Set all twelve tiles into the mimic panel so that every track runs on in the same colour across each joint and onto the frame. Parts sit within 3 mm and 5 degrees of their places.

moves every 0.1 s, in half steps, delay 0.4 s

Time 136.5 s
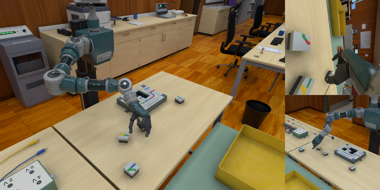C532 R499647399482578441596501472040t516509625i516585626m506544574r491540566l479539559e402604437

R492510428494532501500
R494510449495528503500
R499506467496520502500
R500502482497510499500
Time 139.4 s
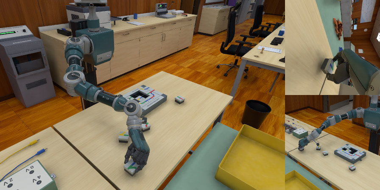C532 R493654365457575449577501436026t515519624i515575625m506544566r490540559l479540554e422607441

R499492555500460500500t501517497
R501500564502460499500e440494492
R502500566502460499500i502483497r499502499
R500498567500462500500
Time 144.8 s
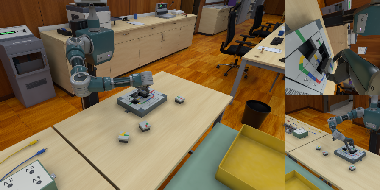C532 R506647498543577547424502565026t516519624i515575625m506545563r490543556l478542551e429609444

R498506505512500501500
R499508498521500501500
R498510492523500502500t501519496i502482496
R498508492521500501500
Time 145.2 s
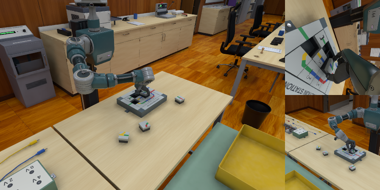C532 R507652499543583536423513562026t516519624i515575625m506545563r490543556l478542551e432606445

R500504496513500500500
hold
hold
hold
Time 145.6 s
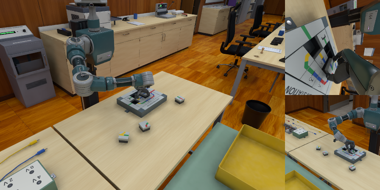C532 R507654499543579545423506564026t516518624i515575625m506545563r490543556l478542551e430610445

Rt500510499i501491499
R499498503498500501500t499500500i500499500
Rt500499500i500501500
R499498503t500499500i500501500
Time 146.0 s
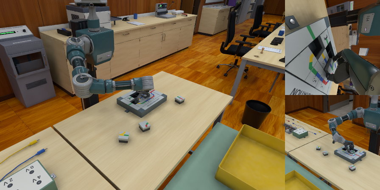C532 R507654498543576550423502564026t516518624i515575625m506545563r490543556l478542551e429612445

Rt500498500i500502500
Rt500498500i500502500
Rt500492500i500507500m500499504r500498504l501498502
Rt500494500m500498507r500499504l501498503
Rm500498507r500498507l500498506
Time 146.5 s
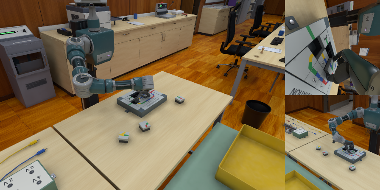C532 R507654498542576549423502564029t515516625i515577626m506545563r490543556l478542551e430612445

Rm500500506
R501492502500502500500m500501504r500501503
R504478503500506500500m500501503r500500502l501500502
R509466504500516500500r500500502
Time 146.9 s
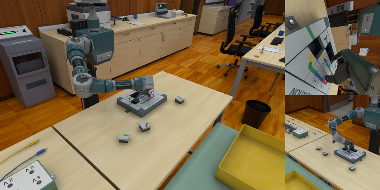C532 R507654498542576549423502564038t515510625i515583626m506543567r490541559l479540553e430612445

R516466505500528500500l501500502
R528474506500536500500r500499501l500500501e487486491
R537484506500538500500
R544492507500538500500
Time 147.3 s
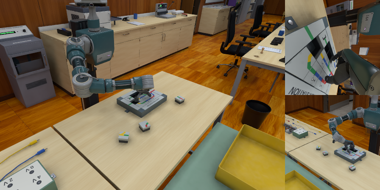C532 R507652498543576548424502565040t515509625i515584626m506543573r490541564l478539558e429611445

R545498509502538499500
R545500509502538499500
R544500507502540499500
R544498507500540500500
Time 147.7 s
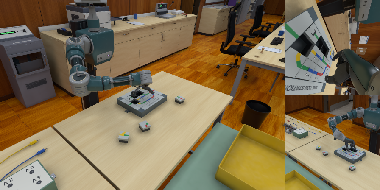C532 R513647498553576537441502581040t515509625i515584626m506544574r490540566l479539560e427608444

R545498509500538500500e512486501
R547498508500538500500
R547500508500538500500
R545500509500538500500
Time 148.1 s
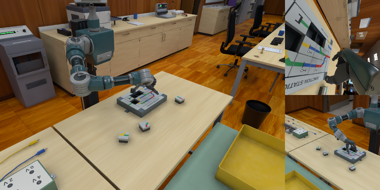C532 R523647498561576522465501594040t515509625i515584626m506544574r490540566l478539560e428609444

R545498509499538498500
R547498510499538498500
R547498510499538498500e532464511
R547500510500538500500
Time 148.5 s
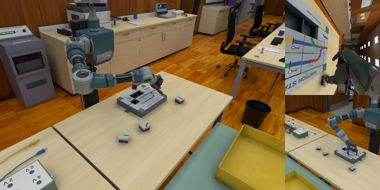C532 R532647499564577505492501600040t515509625i515584626m506544574r490540566l478539560e431606445

R547498508500538500500
R547500508500538500500
R547500508500540500500
R547504508500540500500
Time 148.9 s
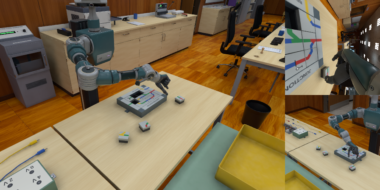C532 R542647499563576487519501598040t515509625i515584626m506544574r490540566l478539560e437600447

R545508509499540498500
R539512507499540498500
R533512508500540500500
R525512505500534500500
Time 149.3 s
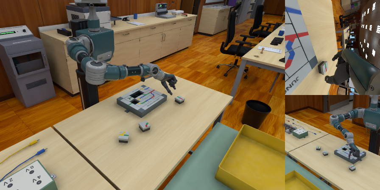C532 R552647499557576471545501589040t515509625i515584626m506544574r490540566l478539560e446596451

R518508504499526498500
R508506503499516498500
hold
hold
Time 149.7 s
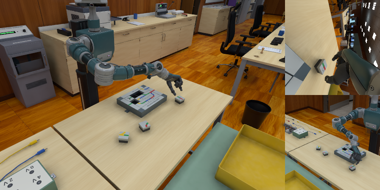C532 R560649500547576456568500573040t515509625i515584626m506544574r490540566l478539560e454602459

hold
hold
hold
hold
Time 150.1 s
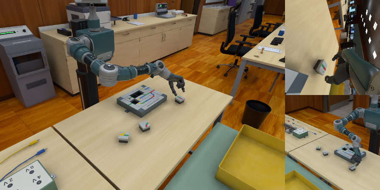C532 R563650500542576450577499564040t515509625i515584626m506544574r490540566l478539560e457604462

R498500501
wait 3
R504518495499500503500
R509536491497502504500
R507542492e505516511
R504534498t500502500i500498500e504510507
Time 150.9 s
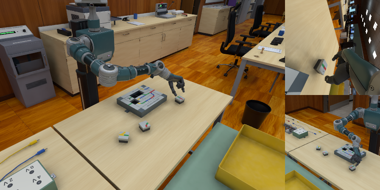C532 R562650500542576450577500564040t515509625i515584626m506544574r490540566l478539560e457605462

R500522500t500507500i500492500e499508503
R499514503t500511500i500489500
Rt500505500i500498500
R499502503t500507499i500492499m500500499l500500499
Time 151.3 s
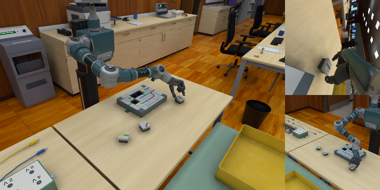C532 R564657498540576449577502563040t515509625i515584626m506544574r490540566l478539560e458607463

Rt501519496i502480495m500500497r500501498l501500498
Rt503530492i504469491r500500497l501500497
Rt503530492i504470491m500500497r500500497
Rt502531491i503470491m500500497r500500497l501500497
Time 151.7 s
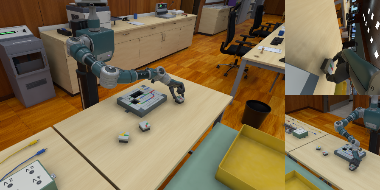C532 R564659498540576449577501563029t515517625i515577626m506544574r490540566l478539560e458608464

R499496503t502528493i502472492m500500497r500500497
R501482502t502525493i503474493m500500497r500500497l501501498
R501462502t502522495i504477495m500500497r500501497l500500498
R497444504500498500500t501519496i503480496m500500497l500500498
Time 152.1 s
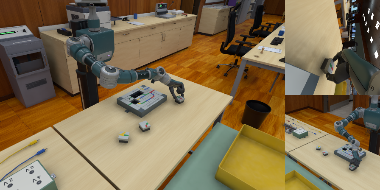C532 R564659498540576449577501563025t515519624i516575625m506544570r490540563l479539556e458608464

R493434504500494500500t501517496i502482496m500500497r500501498l500501498
R480444501500480500500t501516497i502483497r500501498
R468460498500468500500t501515497i502484497m500501498l500501499
R451480496500462500500t501516497i502483497r500501499l500501499
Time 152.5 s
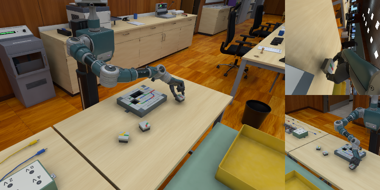C532 R564655498540576449577501564026t515519624i515575625m506544566r490540559l479539553e458606463

R440492497500460500500t501517497i502482496
R434500498500460500500r499501499l500501499e444476457
R431500497500460500500r499501499
R429502498500460500500t501518496i502482496
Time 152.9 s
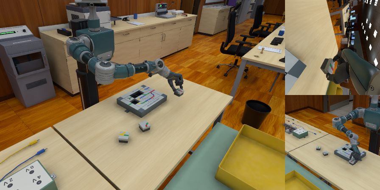C532 R560644498548576456566501575026t515518624i515575625m506544563r490541557l479541552e454599458

R429502498500460500500
R429502498501458502500
R429500498501458502500t501520496i502480496
R429502498501460502500
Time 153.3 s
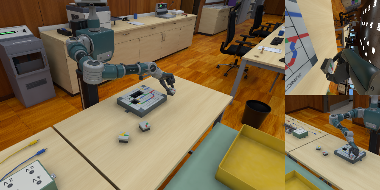C532 R546644497559576471542501591027t515518624i515575625m506545563r490543556l478542551e442594449

R429502498500460500500
R432500499500458500500
R432500499501458502500t501519497i503481496
R432502499501458502500e462516492
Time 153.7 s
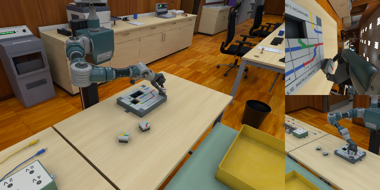C532 R532644497564576490515501599026t515518624i515575625m506545563r490543556l478542551e430595443

R431504497501460502500t501517497i502482496
R431502497499460503500i502483496
R432502499499458503500t501516497
R435502500500458500500i502484497
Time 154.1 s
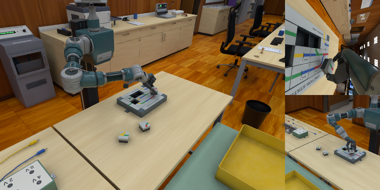C532 R518644497565576509486501599026t515518624i515575625m506545563r490543556l478542551e420602440

R439504499501458502500t501517497
R445506499499460503500t501518496i501483496
R453508499499460503500e504496500
R462510499498462501500e510498502
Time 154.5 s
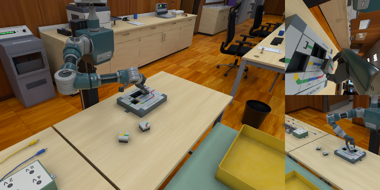C532 R504644497559576527458501591027t515518624i516574625m506545563r490543556l478542551e413604439

R473508500498468501500e513502503
R483508502501478502500t501519496i502482496e511508504
R489506501501486502500i502481496e510502502
R494504501498492501500e507498501
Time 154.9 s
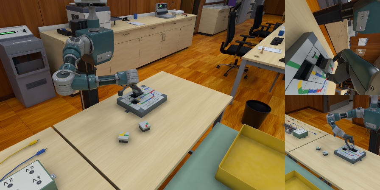C532 R493645497549576542435500576026t515518624i515575625m506545563r490543556l478542551e411605439

R497500504e503500501
hold
hold
R499500503
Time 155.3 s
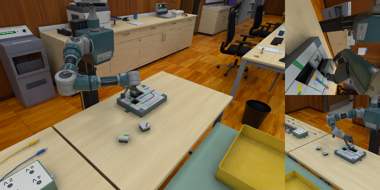C532 R489647497542576549424500565026t515518624i515574625m506545563r490543556l478542551e413605439

hold
R499500503498500501500
R500506509484500499500
R503516514470500498500
R504522512472500498500
R501526506482500500500t501518496i502482496
R499518507
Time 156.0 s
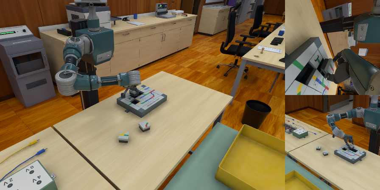C532 R489647497542577549424500565026t515518624i515574625m506545563r490543556l478542551e413605439

R496508511500500500500
R498504505513500500500
R499508498522500500500
R501510493523500502500t501521496i502482496
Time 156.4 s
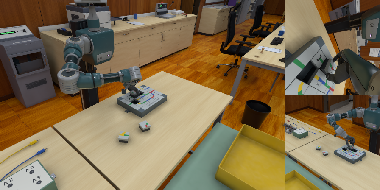C532 R490652498542584535424512564026t515518624i515574625m506545563r490543556l478542551e416603439

R500506491519500502500
R500504496512500501500t502522496i503481496
hold
Rt501520496i503481496
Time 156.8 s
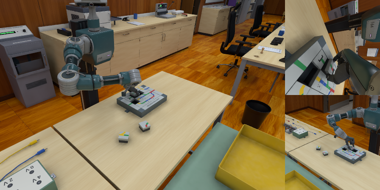C532 R489653498542581541424507564027t515517624i515573625m506545563r490543556l478542551e415606440

R501498502
Rt501514498i502486498
Rt500505499i500495499
R499498503t500499500i499500500e499494498
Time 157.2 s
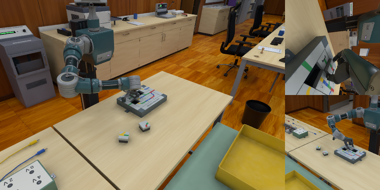C532 R489654497542577548424501565026t515518624i515574625m506545563r490543556l478542551e414609440

Rt500499500i500501500e499494498
Rt500498500i500502500
Rt500498500i500502500
Rt500495500i500505500m500500502r500499501l500499501
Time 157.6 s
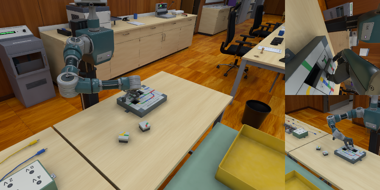C532 R489654497542577548424501565027t515517624i516575626m506545563r490543556l478542551e414609440

Rt500494500i500507500m500499506r501497503
Rr500498506l501498505
Rm500500506l501499504
R499498503m500500506r500500503l501499506
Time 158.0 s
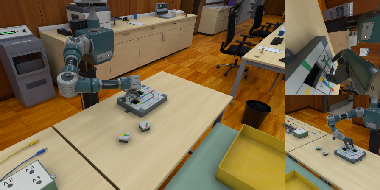C532 R489654497542577548424501565031t515515624i515577626m506545563r490543556l478542551e414608440

R499488503r500500502
R499472503r500500502l500499503
R499450503r500500502
R501430502r500500502l500500501e502470495
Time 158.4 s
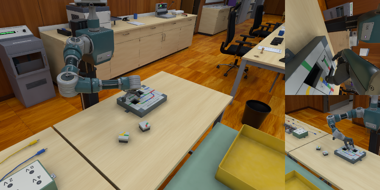C532 R489654497542577548424501565039t515509624i515584626m506544569r490540561l479540555e414608440

R500424504r500500502e502468495
R500430504e504468495
R499444503
R499456503
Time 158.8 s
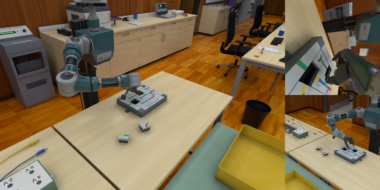C532 R489649497542577548424501565040t515509624i515584626m506544574r490540564l478539559e414606439

R499474503
hold
hold
hold
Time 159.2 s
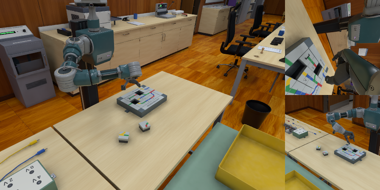C532 R489635497542577548424501565040t515509624i515584626m506544574r490540566l478539560e414599438

R501498502
R503500485499506503500
R510500448496518506500e482486496
R513500402493532508500e467472492
R509496354492546511500e453462490
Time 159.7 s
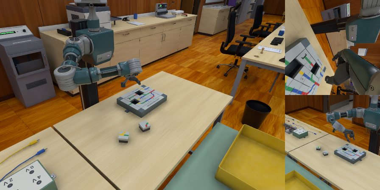C532 R489631497542577548424501565040t515509624i515584626m506544574r490540566l478539560e414598438

R498492315492558511500e439460491
R478484289492566511500e429460493
R453478284494570510500
R432474295495568507500
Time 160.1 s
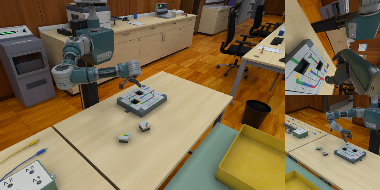C532 R491631486544580541432500573040t515509624i515584626m506544574r490540566l478539560e411595437

R420476321496560505500
R424476359496550502500
R440482409498534501500
R467490456498518501500
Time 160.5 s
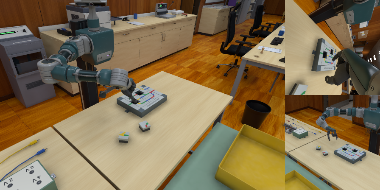C532 R487629444551584517470499595040t515509624i515584626m506544574r490540566l478539560e397588436

R489496488
R500498500498502501500
hold
hold
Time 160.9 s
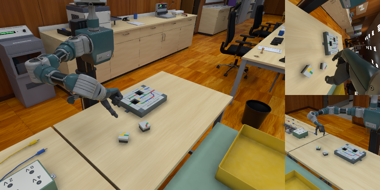C532 R472625413552586498505500600040t515509624i515584626m506544574r490540566l478539560e386588437

hold
hold
R501498506
hold
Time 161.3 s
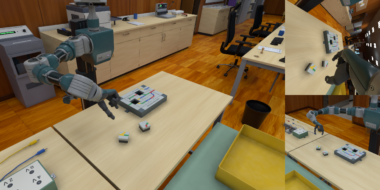C532 R471625411551586495508500600040t515509624i515584626m506544574r490540566l478539560e385588437

hold
hold
R510536502
R522574500502500499500
R531602500
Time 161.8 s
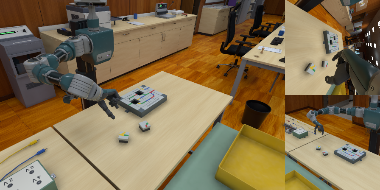C532 R471624411551586495508501600040t515509624i515584626m506544574r490540566l478539560e385588437

R533602499
R525582501e533524499
R515552503e522514500
R506522504
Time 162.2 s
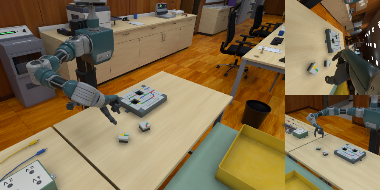C532 R474634410551586496508499600040t515509624i515584626m506544574r490540566l478539560e387591437

R502508504
hold
hold
hold
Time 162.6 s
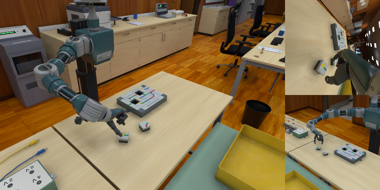C532 R479649410551586496508499600040t515509624i515584626m506544574r490540566l478539560e393596437

R505518502498500501500
R510536502
R510542502
R505532502t500503500i500498500
R502522504497500499500t500509500i500492500
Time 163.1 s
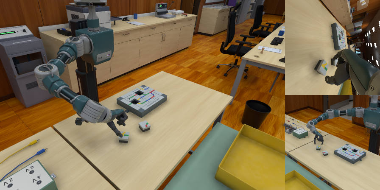C532 R479650410551586496508499600040t515509624i515584626m506544574r490540566l478539560e394597437

R500512504t500512500i500489500
Rt501507500i501493500
R499500503t500497500i500499500
Rt501510499i501487498m500500499r500500499l501500499
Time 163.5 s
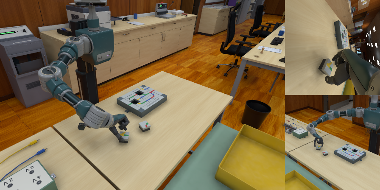C532 R481657410551586496508500600039t515509624i515584626m506544574r490540566l478539560e397600437

Rt502523495i503475494m500500497r500500497l501500497
Rt503533491i504468489
Rt502529492i503472491m500500497r500500497l501500497
R499496503t502527493i503473492m500500497r500500497
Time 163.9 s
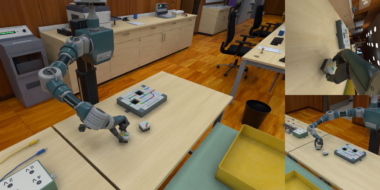C532 R481659410551586495508501600029t515516624i515576626m506544574r490540566l478539560e397601437

R499480503t502524495i504476494m500500497l500500498
R499462503t502521496i504479495m500500497r500500497l500500498
R498442505500502500500t501518497i503482496m500500497l500500498
R500434509500506500500t501516497i502484496m500500497r500501497l500501498e486474498
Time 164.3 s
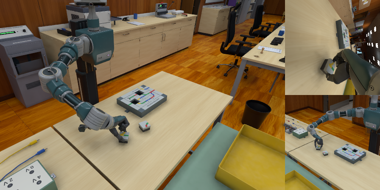C532 R481659410551586495508501600026t515518624i514573625m507544571r490540563l479539556e397601437

R502442517500518500500t501515498i501485497m500500497l500501498e468472498
R503460528500532500500i501486497
R504480538500540500500t501517497i502484497m500501498r500501499l500501499
R506488546500540500500t501518497l500501499
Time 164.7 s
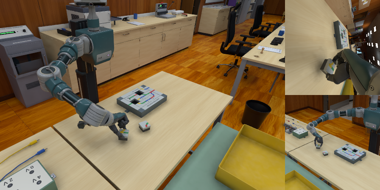C532 R481653409551586495508501600026t515517624i516573625m507544567r490540559l479539554e395599437

R507498553502540499500
R508498556502540499500i501483496r499501499l500501499
R508500556500540500500
R508498556500540500500r500502499
